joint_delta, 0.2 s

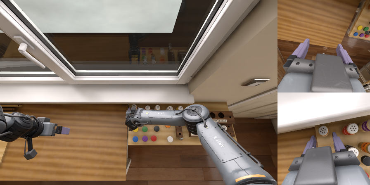R joints 50 2 -115 70 -27 -58 139, 426 36 88, 56 0 -83, 0 -100 1, 57. L joints 19 95 -34 141 -77 -9 138, 253 388 386, 0 0 -100, 0 -100 0, 94. Torso joints 699. Base. Head 0 69. Camera 216 0 986, 36 0 -93, 0 -100 0

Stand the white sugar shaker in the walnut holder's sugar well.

R496461428420581530498500 L500499500500501499500500 B500500500
